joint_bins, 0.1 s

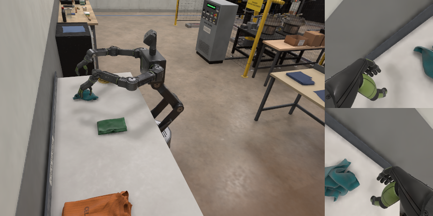R joints 85 32 -72 74 58 -74 41, 657 -188 987, 0 0 -100, 100 0 0, 50, tips 15 14 124, 21 80 125, 4 79 126, -13 80 122, -28 82 109. L joints 92 35 -86 75 66 -67 44, 655 191 986, 0 0 -100, -100 1 0, 50, tips 15 -15 124, 21 -79 125, 4 -79 125, -13 -80 122, -28 -81 110. Torso joints 385. Base. Camera 673 1837 2001, -33 -75 -58, -93 35 8

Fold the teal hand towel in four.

128 130 128 131 128 127 129 133 128 128 128 128 128 128 128 128 128 128 128 128 128 128 128 129 129 128 131 127 127 130 131 128 128 128 128 128 128 128 128 128 128 128 128 128 128 128 128 133 133 128
